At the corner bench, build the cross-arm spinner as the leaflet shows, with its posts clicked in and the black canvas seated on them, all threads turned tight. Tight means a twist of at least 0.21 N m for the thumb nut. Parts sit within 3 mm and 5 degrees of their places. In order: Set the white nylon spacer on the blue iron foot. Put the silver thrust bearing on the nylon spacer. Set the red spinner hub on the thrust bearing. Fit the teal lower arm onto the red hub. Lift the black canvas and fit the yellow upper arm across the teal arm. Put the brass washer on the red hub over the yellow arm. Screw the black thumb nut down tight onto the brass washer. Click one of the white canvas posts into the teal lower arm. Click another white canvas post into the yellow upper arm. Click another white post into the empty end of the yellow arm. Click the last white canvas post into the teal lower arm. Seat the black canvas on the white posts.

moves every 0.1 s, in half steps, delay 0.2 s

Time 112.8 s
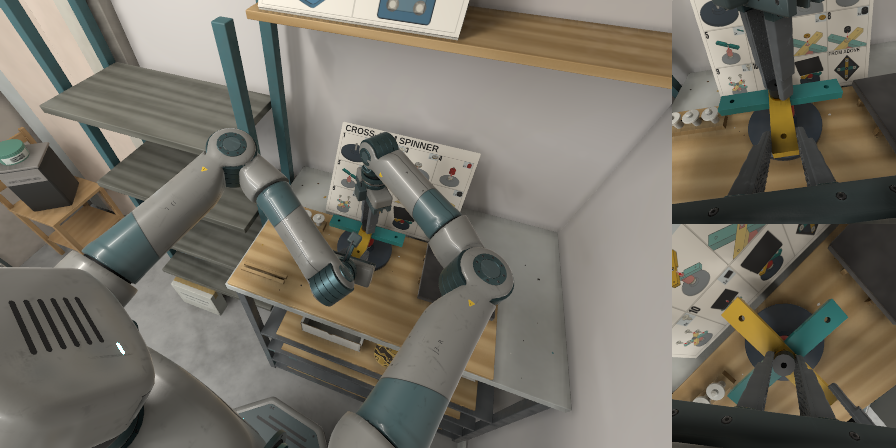C550 R533683396500600500520501402030e571628320 L525686376526564572594500465035e453613385

R499498499500642500500
R499498499500604500500
R499498499500560500500
hold
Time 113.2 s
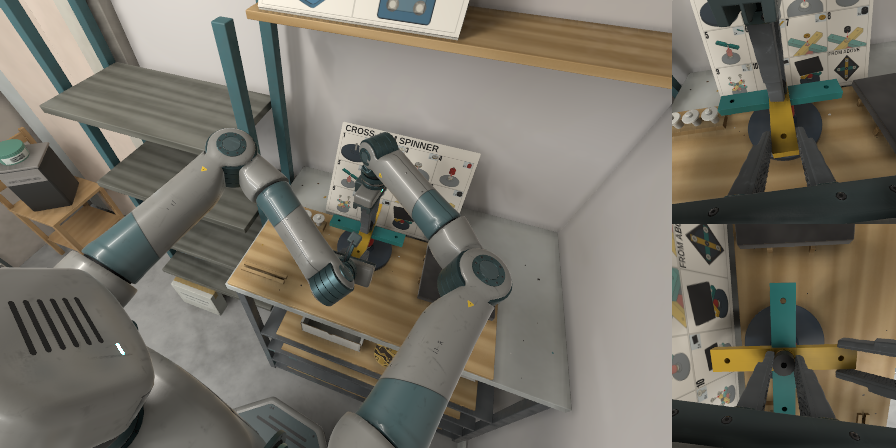C550 R533683396500600500443500418030e570629321 L525686376527564572594500465035e453613385

hold
hold
hold
R499498499500454500512
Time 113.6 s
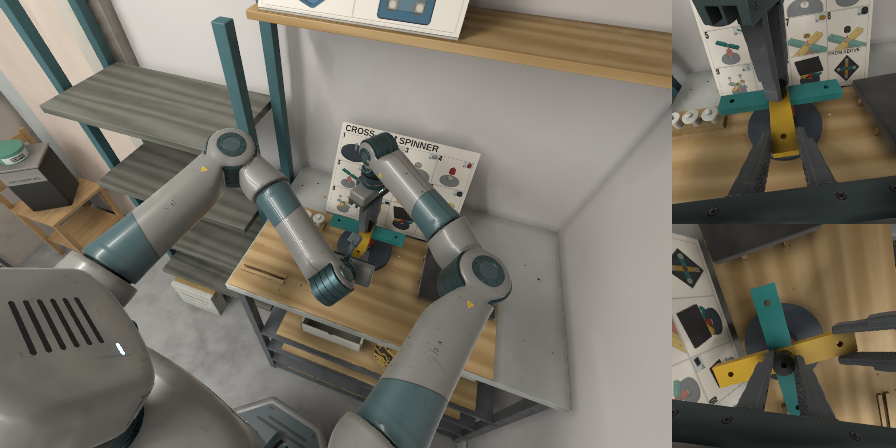C550 R533683396500600500430500429030e570629321 L525686376526564572594500465035e453613385

R499498499500408500500
R499498499500370500500
R499498499500356500500
R497498497501352499500
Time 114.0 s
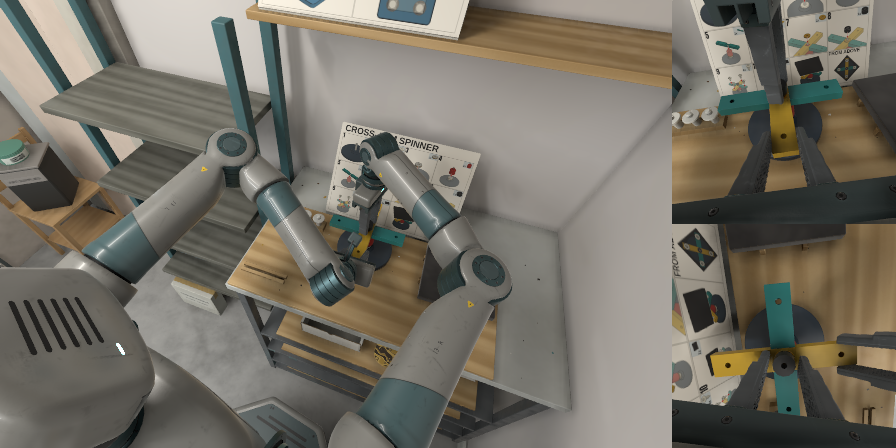C550 R533683396500600500452500412042e570629321 L525686376526564572594500465035e453613385

R499498499501350499500
R497498497501348499500
R499498499500348500500
R499498499500350500500
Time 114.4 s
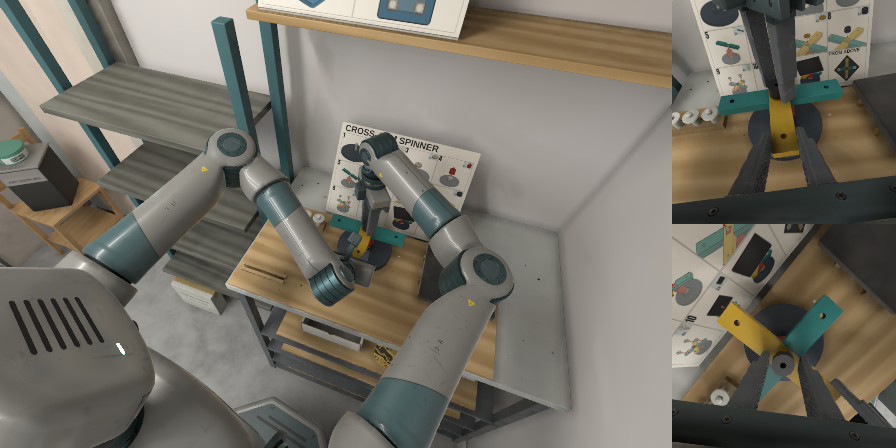C550 R533683396500600500531500405042e571628321 L525686376526564572594500465035e453613385

R499498499500350500500
R497498500500350500500
R496498499500348500500
R496498499500350500500
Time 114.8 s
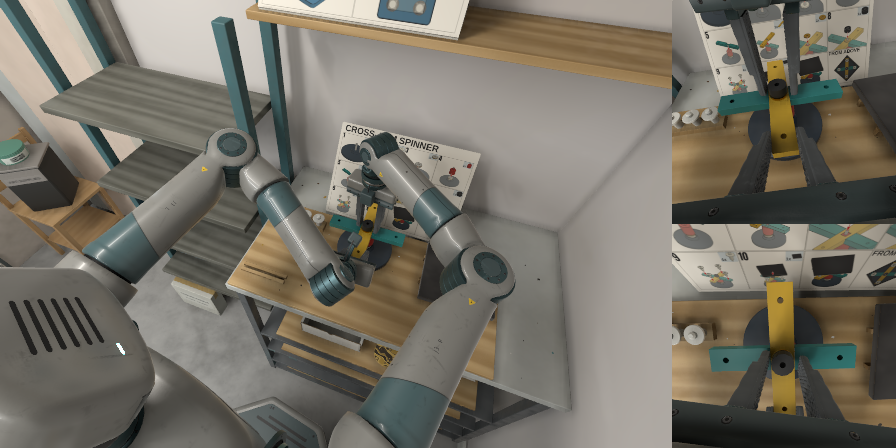C550 R533683396500600500591500459042e571627320 L525686376526564572594500465035e453613385

R497498497500350500500
R499498499501350499500
R499498499500348500500
R499498499500348500500
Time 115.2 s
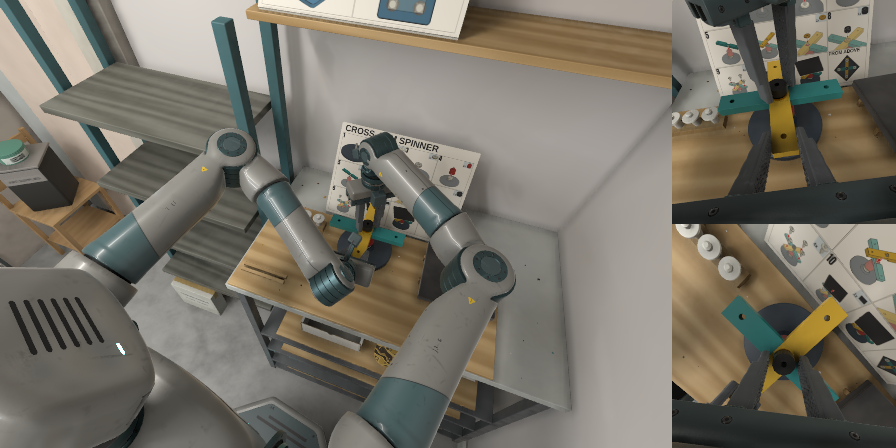C550 R533683396500600500592500540042e571626321 L525686376526564572594500465035e453613385

R499498499500350500500
R499498499500350500500
R499498499500350500500
R499498499500350500500
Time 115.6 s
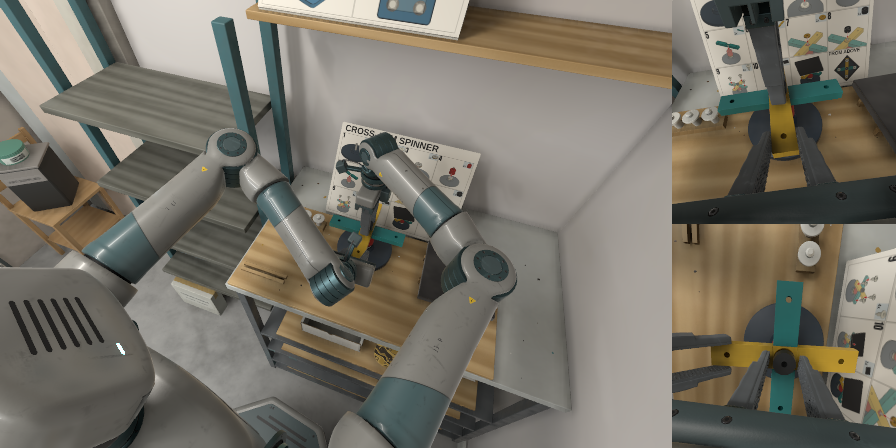C550 R533683396500600500532500595042e571625320 L525686376526564572594500465035e453613385

R499498499500350500500
R499498499500350500500
R499498499500348500500
R499498499500348500500
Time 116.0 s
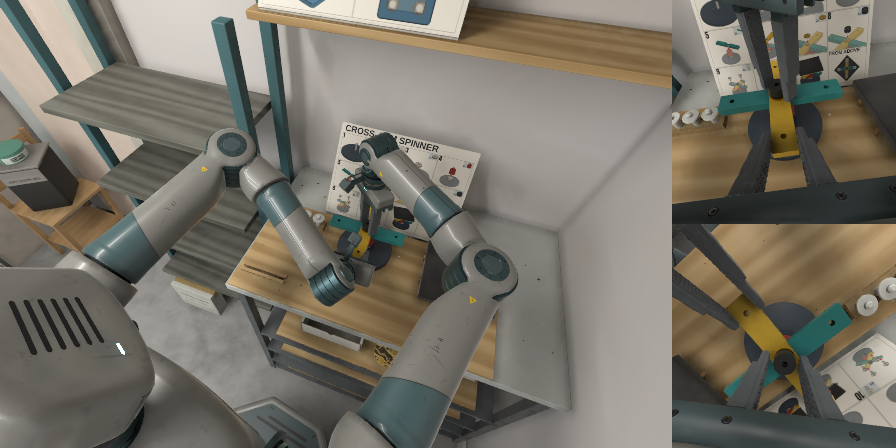C550 R533683396500600500451500587042e571625320 L525686376526564572594500465035e453613385

R497498497500348500500
R497498497501350499500
R497498497501358499500
R499498499501396499500
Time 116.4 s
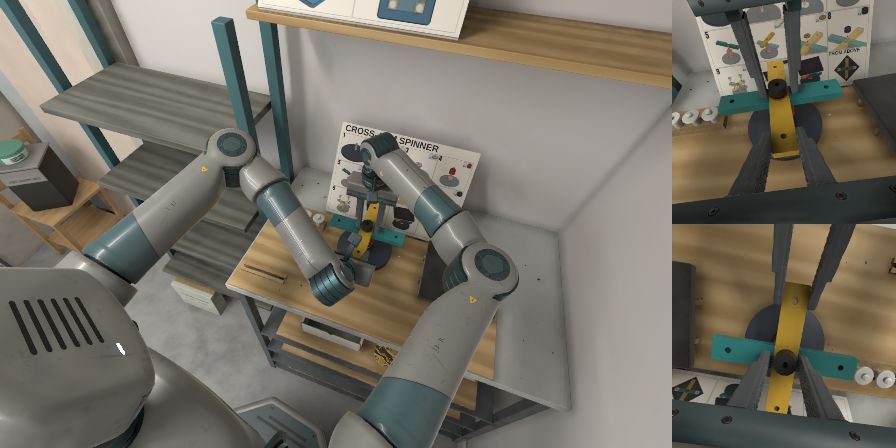C550 R533683396500600500403500522042e571624320 L525686376526564572594500465035e453613385

hold
R497498500499476499500
hold
hold
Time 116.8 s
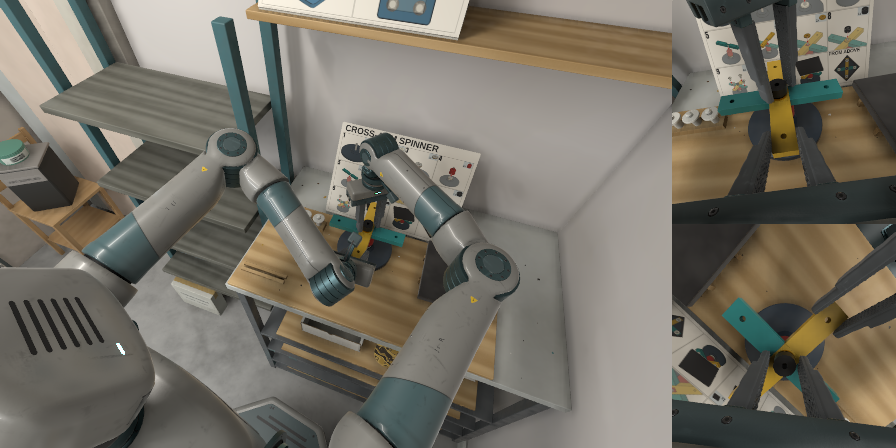C550 R533683396500600500405500468042e571624320 L525686376526564572594500465035e453613385

R499498499500500500460
R499498499500500500460
R499498499500500500469
hold
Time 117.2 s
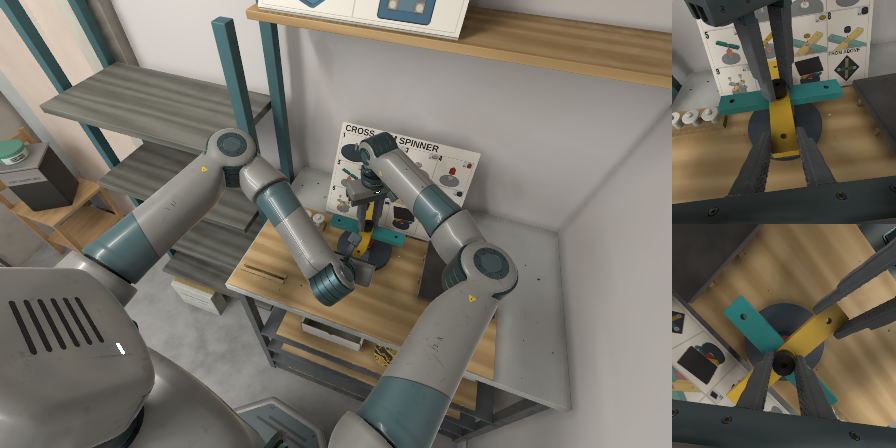C550 R533683396500600500406500467031e571624320 L525686376526564572594500465035e453613385

R499498499500508500500
R499498499500546500500
R499498499500592500500
R499498499501628499500
R499498499501644499500
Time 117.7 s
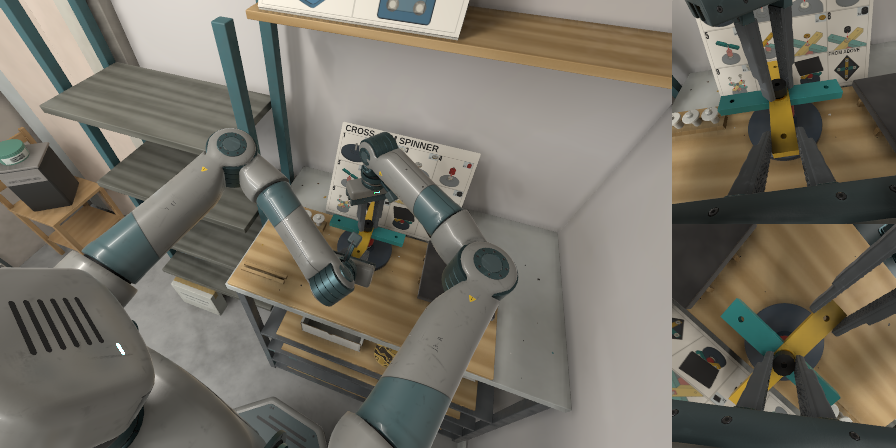C550 R533683396500600500402500478031e571624320 L525686376526564572594500465035e453613385

R499498499501648499500
R499498499501650501500
R500498500501650501500
R500498500500650500500
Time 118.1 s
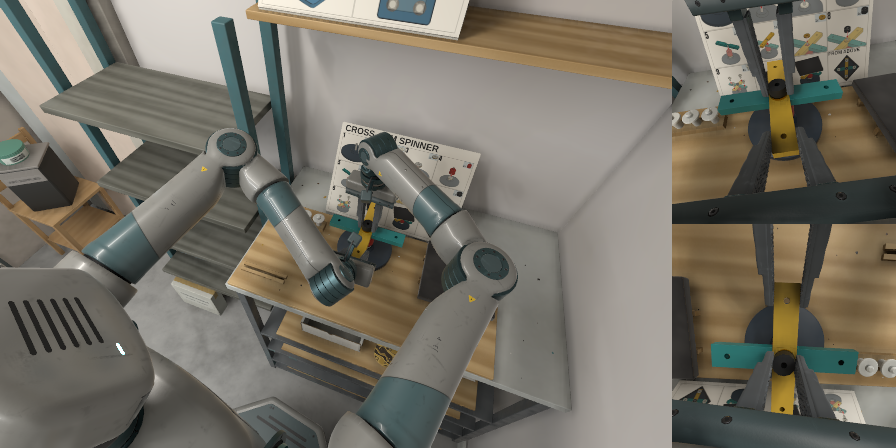C550 R533683396500600500415500552031e571624321 L525686376526564572594500465035e453613385

R500498500501650499500
R500498500501652499500
R501498499501652499500
R501498499501652499500
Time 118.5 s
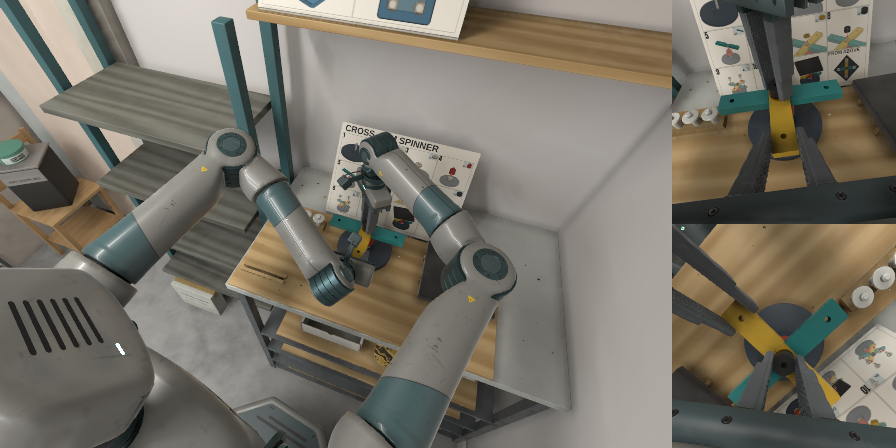C550 R533683396500600499481501598031e570625321 L525686376526564572594500465035e453613385

R501498499501650499500
R501498499501650499500
R500498497500650497500e494512503
R500498497500652497500
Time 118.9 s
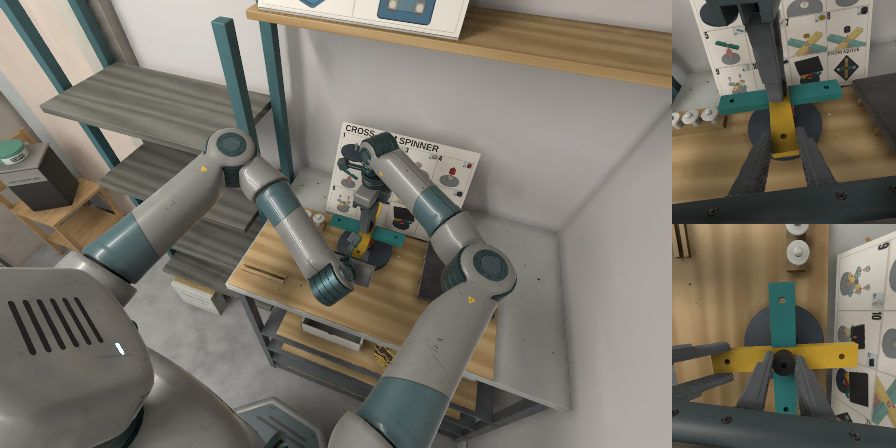C550 R533683396499600500568501573031e571625320 L525686376527564572594500465035e453613385

R500498497500652497500
R500498497500652497500
R500498497500650497500
R500498497499650499500
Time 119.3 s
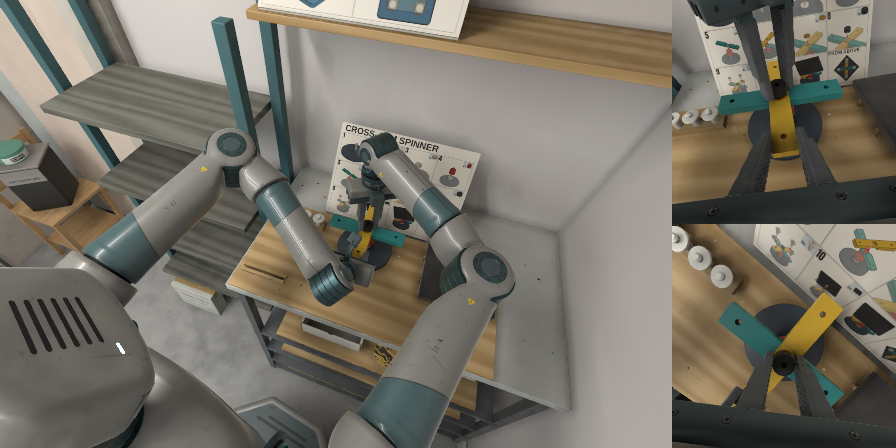C550 R533683396499600500600501509031e571627320 L525686376527564572594500465035e453613385

R500498497499650499500
R500498497499650499500
R500498497499652499500
R500498497499652499500
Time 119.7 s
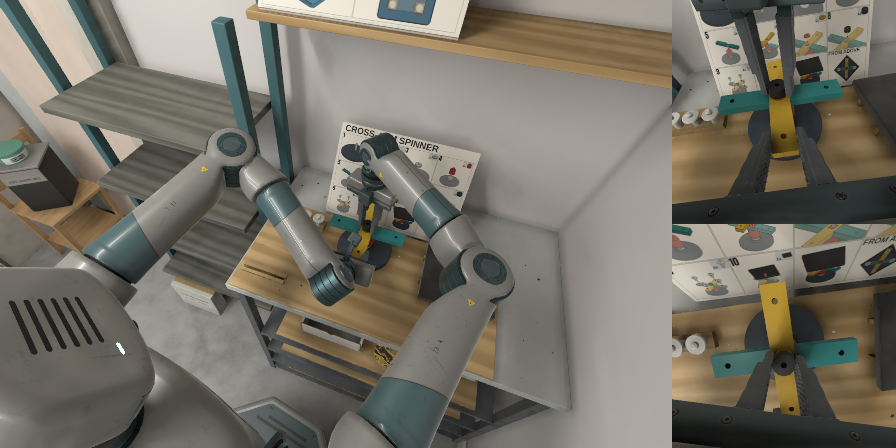C550 R533683396499600500574501433031e571628320 L525686376526564572594500465035e453613385

R500498497499652499500
R500498497499650499500
R500498497500650500500
R499498499500642500500
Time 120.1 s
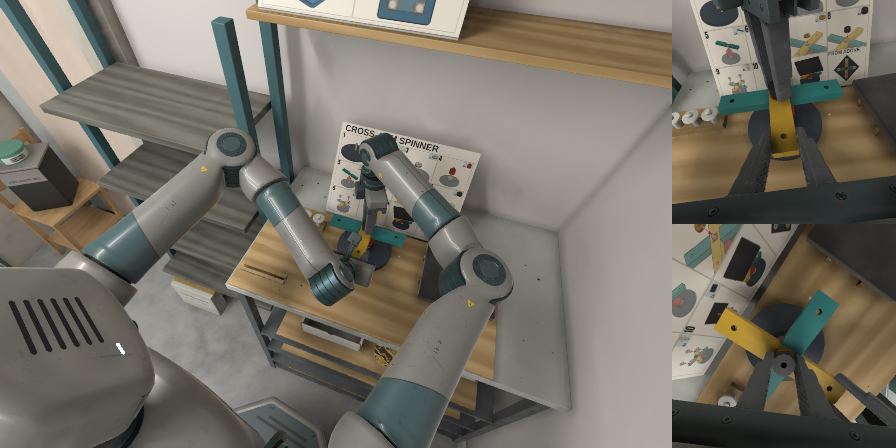C550 R533683396500600500489500401031e570629321 L525686376527564572594500465035e453613385

R499498499500606500500
hold
R499498499
hold
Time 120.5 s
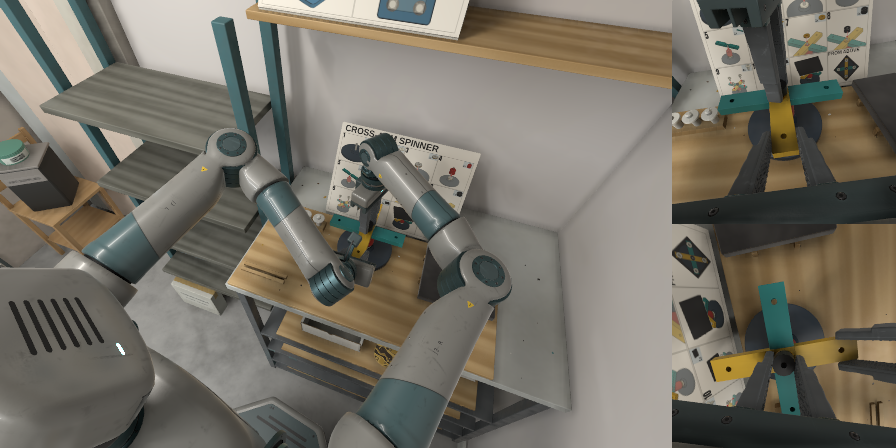C550 R533683396500600500434500425031e570629321 L525686376527564572594500465035e453613385

hold
hold
R499498499500454500511
R499498499500408500500
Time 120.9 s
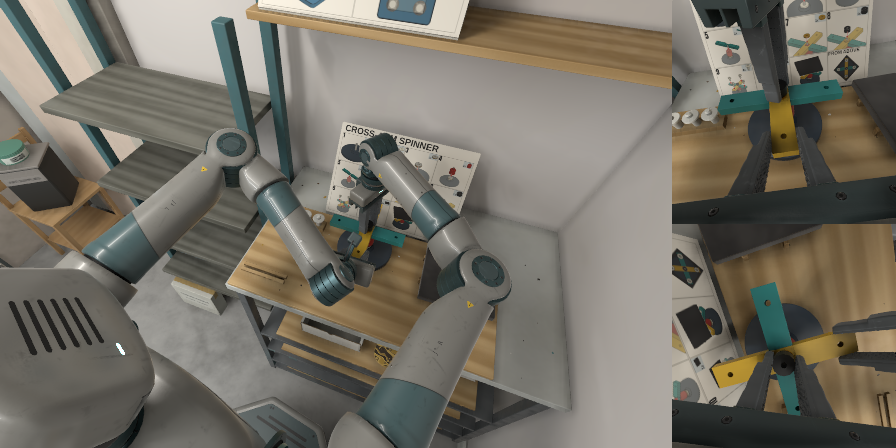C550 R533683396500600500430500429031e570630321 L525686376527564572594500465035e453613385

R499498499500370500500
R497498497500356500500
R497498497500352500500
R497498500500350500500
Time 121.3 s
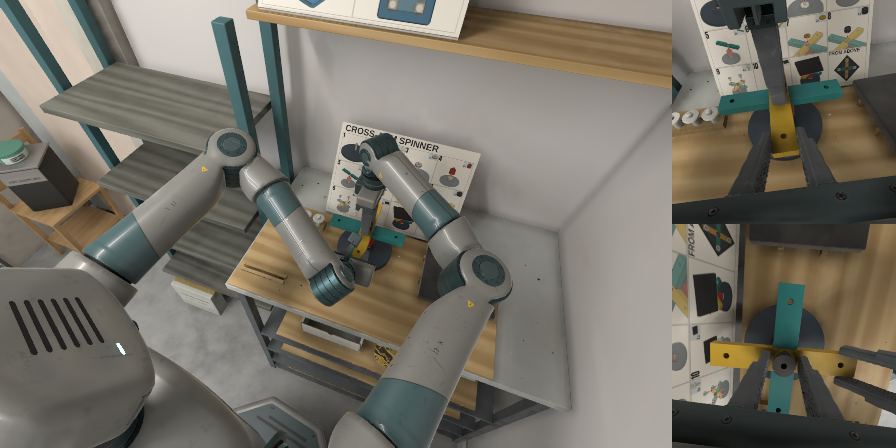C550 R533684396500600500470500405042e570629321 L525686376526564572594500465035e453613385

R497498500501350499500
R497498500501348499500
R497498497501348499500
R499498499500348500500
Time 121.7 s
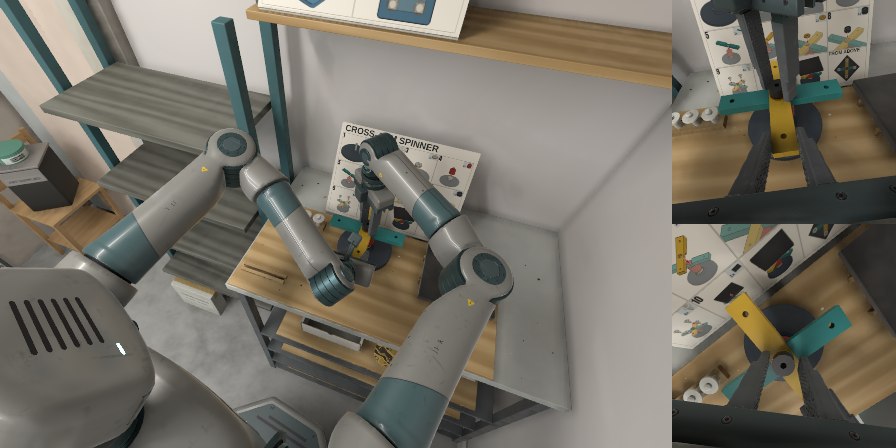C550 R533683396500600500550500413042e570628321 L525686376526564572594500465035e453613385

R499498499500350500500
R499498499500350500500
R497498497500350500500
R499498499500350500500
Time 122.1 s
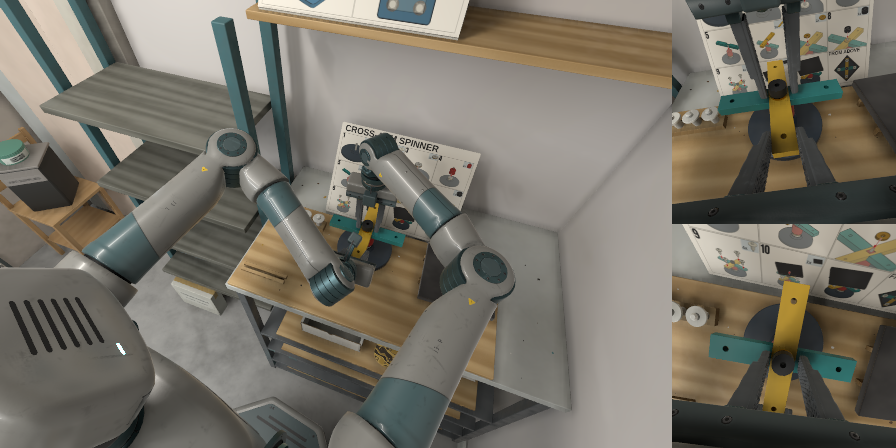C550 R533684396500600500598500479042e571627321 L525686376526564572594500465035e453613385

R499498499500350500500
R499498499500350500500
R499496499500348500500
R499496499500348500500
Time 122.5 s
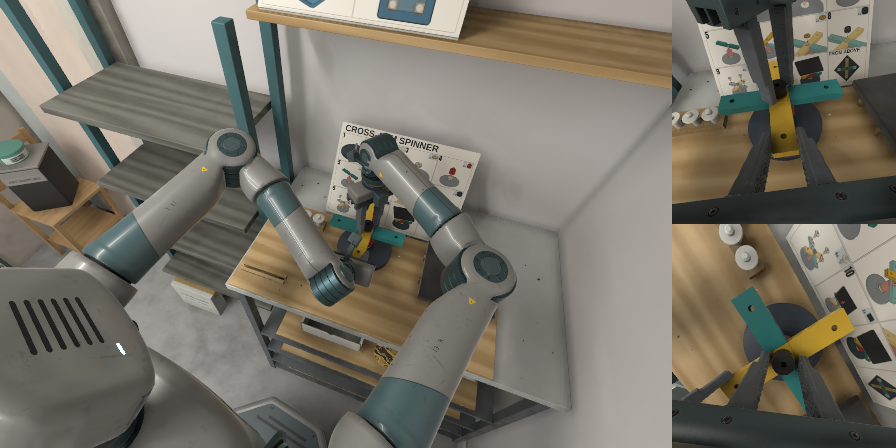C550 R533684396500600500581500558042e571626320 L525686376526564572594500465035e453613385

R499496499500350500500
R499498499500350500500
R497498497501350499500
R497498497501350499500
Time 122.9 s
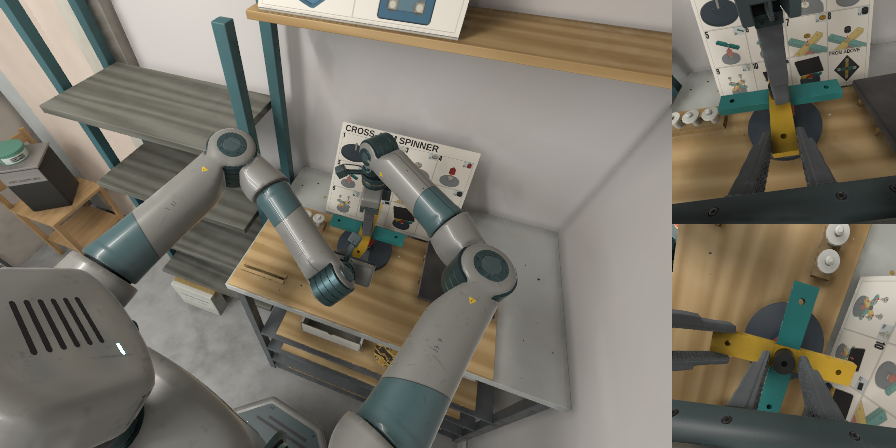C550 R533683396500600500511500599042e571625320 L525686376526564572594500465035e453613385

R497498497500350500500
R499498499499350499500
R499500499499348499500
R497498500500348500500
